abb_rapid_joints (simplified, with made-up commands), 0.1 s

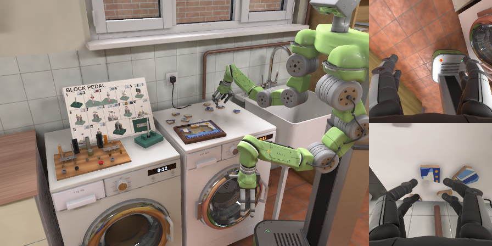R joints 51 5 53 56 143 111 57, 434 -643 896, 23 -32 -92, 81 59 0, 51, tips 18 -33 147, 18 34 146, -18 33 147, -18 -33 146. L joints 11 -36 61 85 56 -143 135, 380 256 811, 0 0 -100, 0 -100 0, 126, tips 18 74 147, 18 -74 147, -18 -74 147, -18 74 147. Torso joints 677. Base. Camera 567 1179 1603, 5 -90 -43, -100 -5 -1
T_ROB_R: MoveAbsJ [51.2,4.7,53.5,55.8,143.1,110.7,56.6], v10, fine, tool0;
T_ROB_R: g_MoveTo 51.0;
T_ROB_R: Set_thumb [18.2,-33.4,146.5];
T_ROB_R: Set_index [18.4,33.7,146.4];
T_ROB_R: Set_middle [-18.4,33.0,146.7];
T_ROB_R: Set_ring [-18.4,-32.9,146.1];
T_ROB_L: MoveAbsJ [11.2,-35.5,60.8,85.4,56.4,-143.3,135.1], v10, fine, tool0;
T_ROB_L: g_MoveTo 126.1;
T_ROB_L: Set_thumb [18.4,74.0,146.6];
T_ROB_L: Set_index [18.4,-74.1,146.5];
T_ROB_L: Set_middle [-18.4,-74.1,146.5];
T_ROB_L: Set_ring [-18.4,74.1,146.5];
Set_torso [676.6];
Set_base [0.0,0.0,0.0];

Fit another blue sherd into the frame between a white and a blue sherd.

T_ROB_R: MoveAbsJ [51.2,4.7,53.2,55.8,143.3,110.3,56.8], v20, fine, tool0;
T_ROB_R: Set_thumb [18.1,-32.8,147.0];
T_ROB_R: Set_index [18.4,33.5,146.2];
T_ROB_R: Set_middle [-18.4,32.7,146.0];
T_ROB_R: Set_ring [-18.4,-33.1,146.1];
